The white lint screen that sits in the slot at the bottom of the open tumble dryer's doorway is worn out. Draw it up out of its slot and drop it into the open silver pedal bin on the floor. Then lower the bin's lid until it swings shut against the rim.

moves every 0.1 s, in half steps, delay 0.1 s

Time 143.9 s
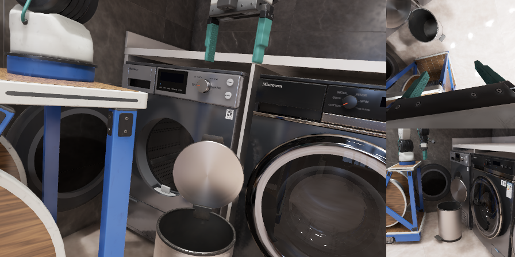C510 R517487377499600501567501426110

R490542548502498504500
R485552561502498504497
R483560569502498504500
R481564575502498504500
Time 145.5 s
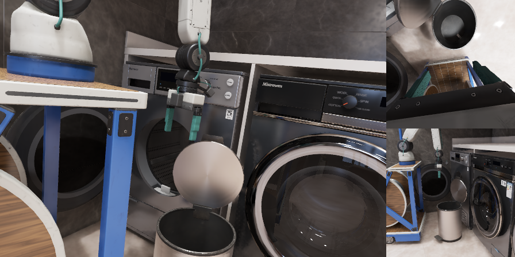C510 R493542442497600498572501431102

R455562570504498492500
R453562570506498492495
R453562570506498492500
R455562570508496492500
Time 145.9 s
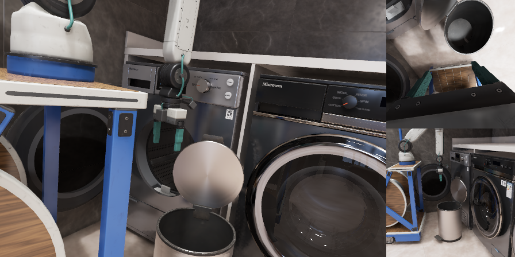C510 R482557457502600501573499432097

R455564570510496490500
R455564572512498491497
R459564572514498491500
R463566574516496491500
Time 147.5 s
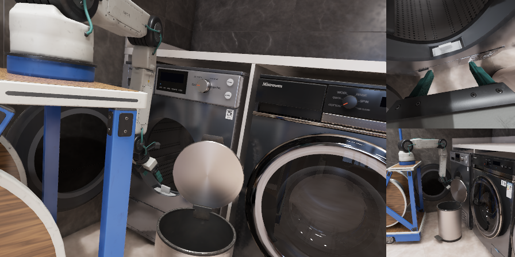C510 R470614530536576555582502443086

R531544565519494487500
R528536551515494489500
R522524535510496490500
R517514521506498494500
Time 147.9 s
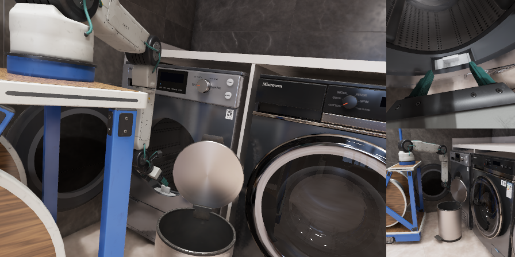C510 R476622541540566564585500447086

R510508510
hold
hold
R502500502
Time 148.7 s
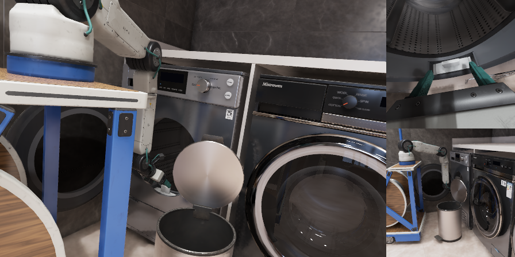C510 R479626546540565565585500447086

R519534533
R519532531
R517526527
R513520521
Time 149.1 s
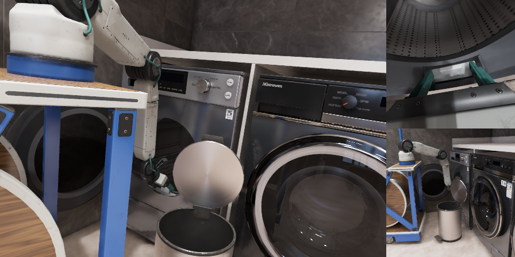C510 R482633552540565565585500447086

R509514516
R508512510
hold
hold
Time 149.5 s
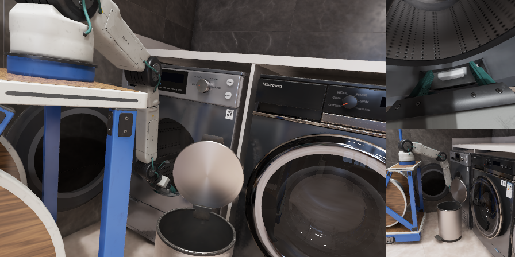C510 R484636555540565565585500447086

R500500500500500498460
R500500500500500498460
R500500500500500500460
R500500500500500500460
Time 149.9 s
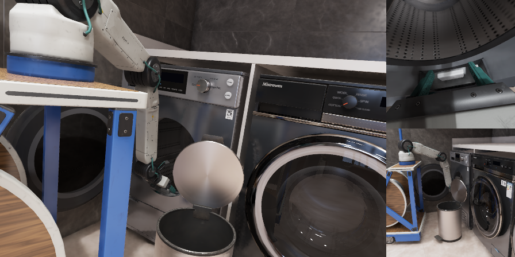C510 R484636555541564565585500447054

R500500500500500500460
R500500500500500500490
R500500500500500500490
R500500500500500500490
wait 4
R500490500
R500480500
R500464500
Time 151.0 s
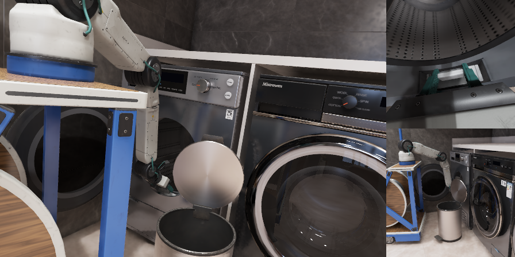C510 R484634555541564565585500447054

R500448500
R500438500
R500434500
R500438500
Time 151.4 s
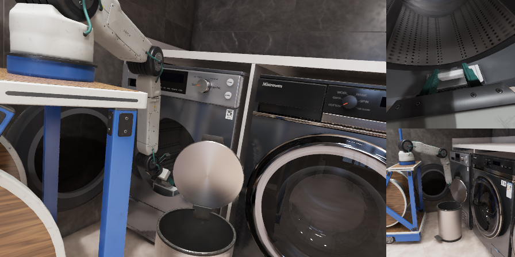C510 R484623555541564565585500447054

R500444502
R500460502
R500474500
hold
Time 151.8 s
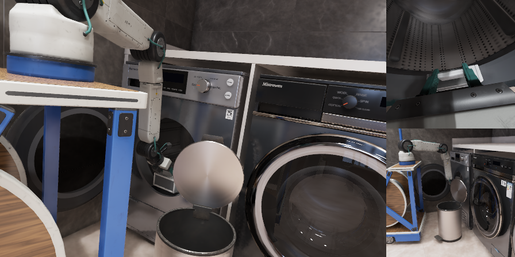C510 R484613555541564565585500447054

R502496502
hold
hold
R496500492
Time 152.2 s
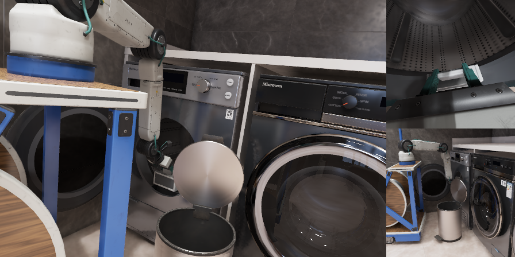C510 R484611555541564565585500447054

R491500484
R481500471
R474500459
R464500442
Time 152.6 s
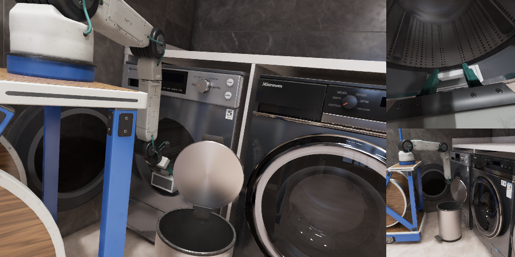C510 R481611550541564565585500447054

R455498428
R452496418496498504500
R456494412492494510500
R466486406489492512500
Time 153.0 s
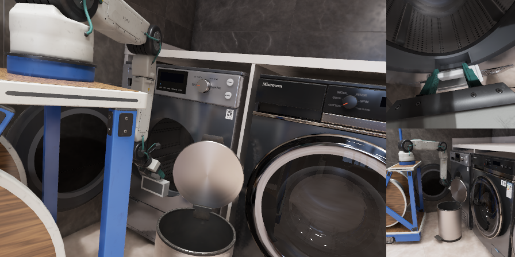C510 R472611533538567564586500448054

R476478403485492511500
R488470403485492513500
R496464404485492513500
R502458404485492511500
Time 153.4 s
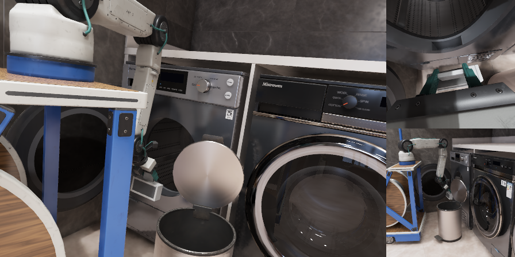C510 R467604509526577558589504454054

R508456406487492511500
R516454411489492512500
R524454413490492510500
R536456415490492508500
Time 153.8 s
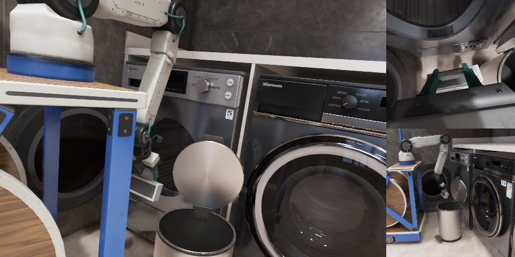C510 R470594488516584552591508459054

R548460420492490506500
R561468429494490504500
R575478437496490502500
R584490446498488498500
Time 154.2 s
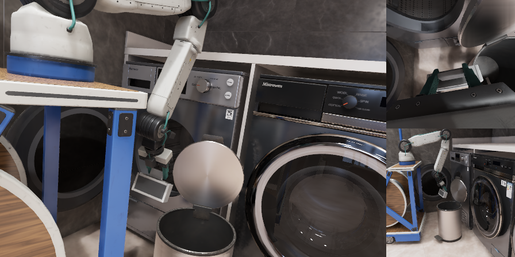C510 R483586472510587549594509466054

R590500450498488494500
R592508454498490494500
R590512456498490494500
R586516458498490492500
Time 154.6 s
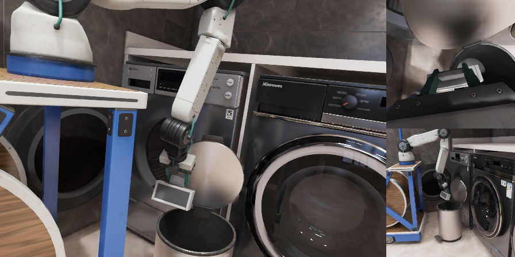C510 R503588462509587549597504475054

R578518459498492494500
R562516467498494496500
R547512474500496496500
R533510481500496498500
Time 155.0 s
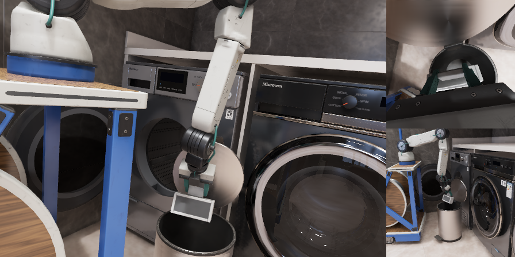C510 R517591455510587549598501480054

R519506489
R506502494
hold
hold
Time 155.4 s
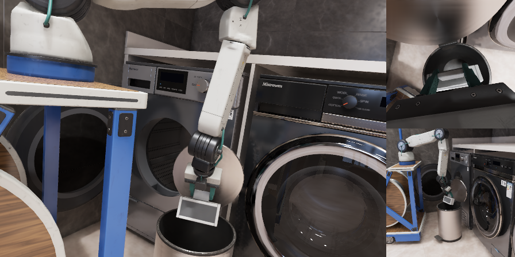C510 R520592452509587549598500481054

R500506502
R500516502
R500528500
R500540500
R498554500
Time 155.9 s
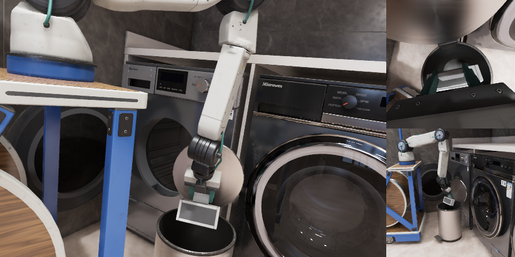C510 R520596452509587549598500481054

R500562500
R500558498
R500548498
R500532500
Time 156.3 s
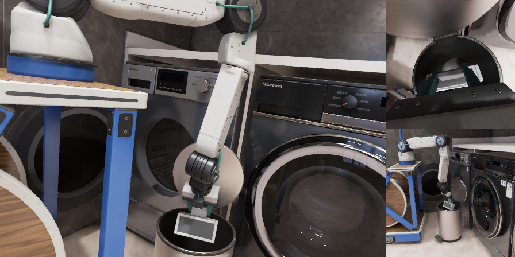C510 R520609452509586549598501481054

R500518500500500498528
hold
R500500500
hold
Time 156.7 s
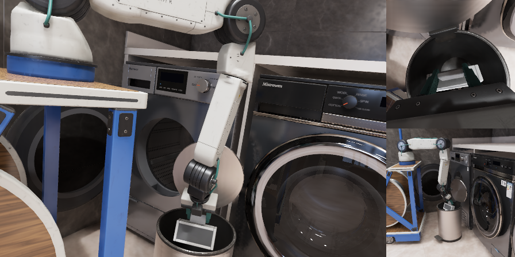C510 R520614452510586549598500481054

hold
hold
hold
hold
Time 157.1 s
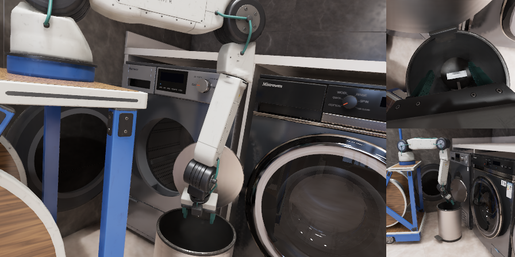C510 R520614452510586549598500481082

R500492500
R500482500500500502500
R500468502
R500452504500498502500
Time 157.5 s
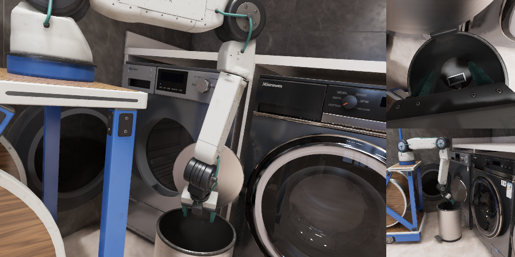C510 R520612452509586549598500481082

R500432508500498504500
R502418510500500506497
R503408516
R505404520500498502482
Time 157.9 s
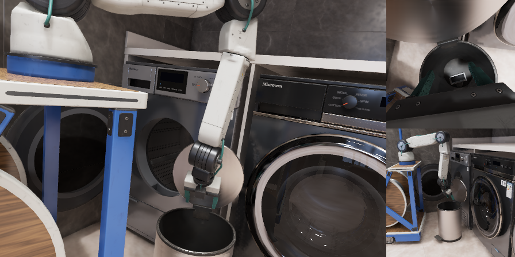C510 R520597454507587549598503481082

R507402520500498502500
R509400520500500502473
R507402520
R507402522500500500484
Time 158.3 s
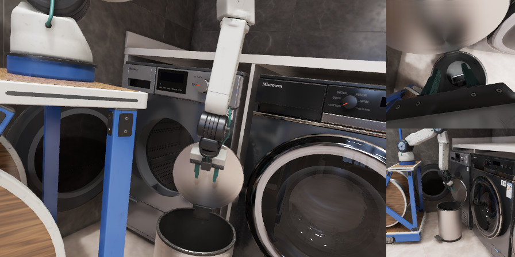C510 R522575458505587549598504482048

R507400520500500498500
R505400522502500498482
R503404526502500498500
R505410532500500496500
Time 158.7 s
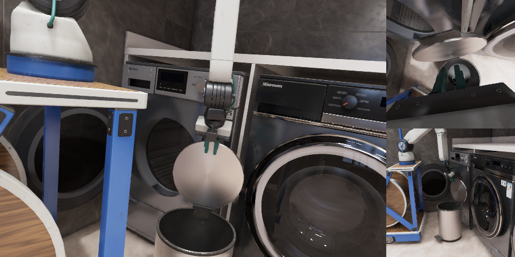C510 R523553463507587549598503481014

R504426540
R506446548500500498500
R508470552
R508488550500500498500
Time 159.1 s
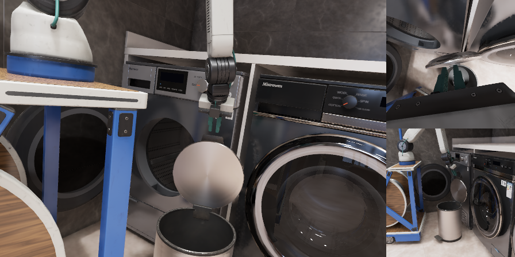C510 R525535473509587549598501481014

R506498536
R503500522
R502502510
hold
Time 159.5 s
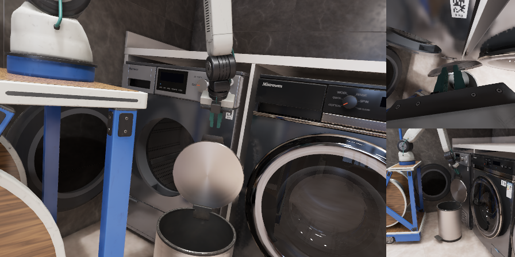C510 R526535480509587549598500481014

hold
hold
R500506504
R502514508
R503526516
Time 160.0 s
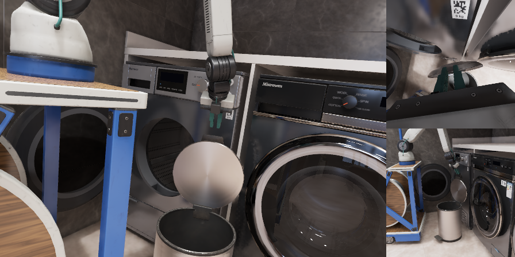C510 R526535481509587549598500481014

R503536522
R503540522
R503536518
R500526502
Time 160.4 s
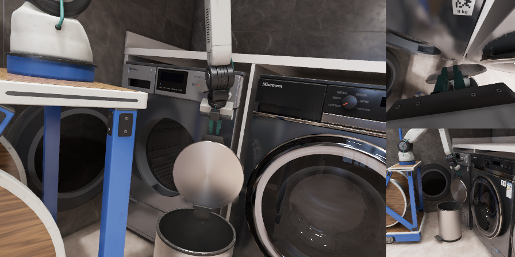C510 R527543485509587549598500481014

R497516486
R495512474
R493508468
R494508464
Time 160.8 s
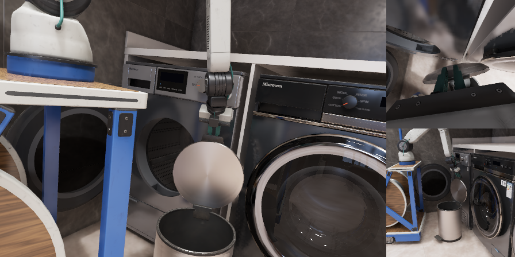C510 R526547483509587549598500481014

R494508464
R492508458
R490510450
R488514445
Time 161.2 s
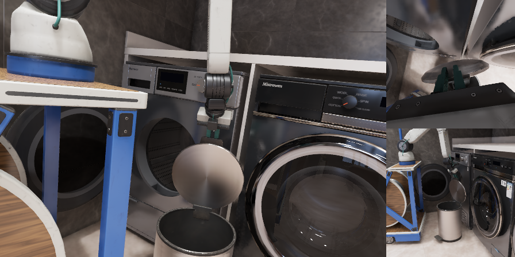C510 R524549473509587549598500481014

R489516441
R489520437
R487524437
R489528437
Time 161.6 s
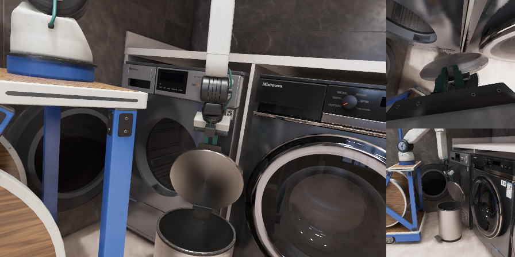C510 R522553461509587549598500481014

R489532437
R488532445
R490528454
R493520468
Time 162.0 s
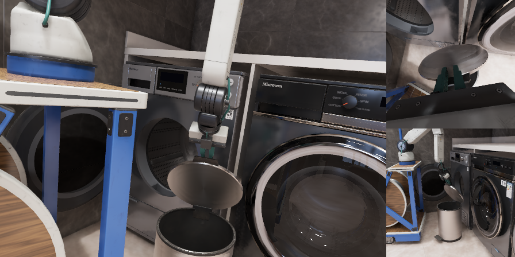C510 R519560447509587549598500481014

R497512480
R498506492
hold
R500500500
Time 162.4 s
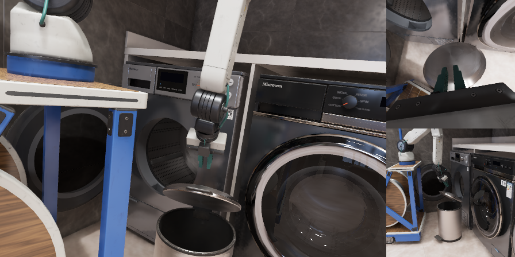C510 R518562443509587549598500481014

hold
R500500500500500500511
R500494498
R498486496500500500540
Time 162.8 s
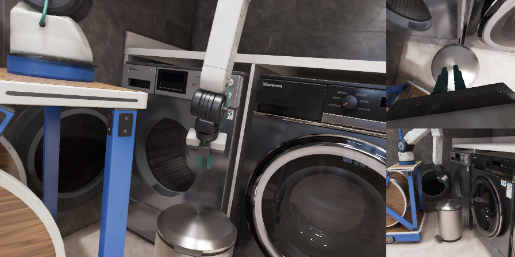C510 R518563443509587549598500481014

R496470490500500500540
R497456482500500500540
R497448480500500500540
R497446480500500500540
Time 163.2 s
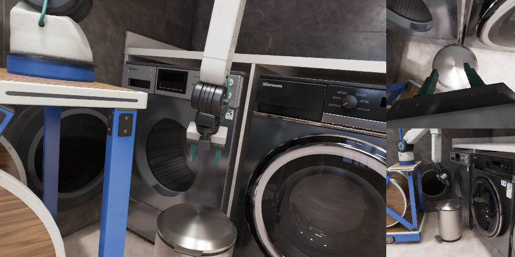C510 R518556440510587549598500481061

R497456484500500500520
R498472490
R498488496
R498496498
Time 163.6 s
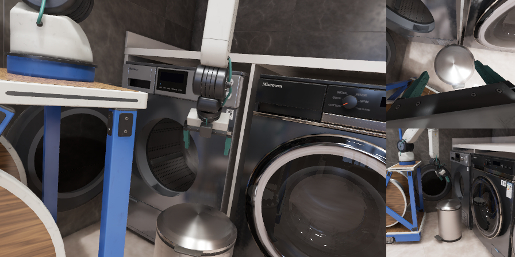C510 R517546437510587549598500481110

hold
hold
hold
hold
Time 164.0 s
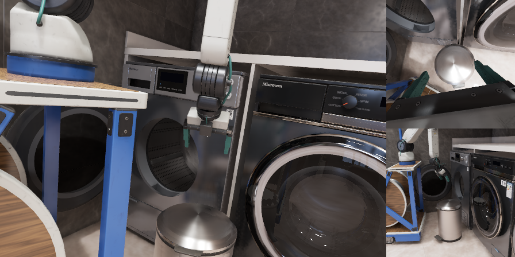C510 R517546437510587549598500481110

hold
hold
hold
hold
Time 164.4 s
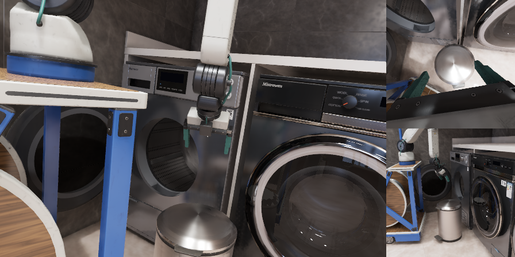C510 R517546437510587549598500481110

done
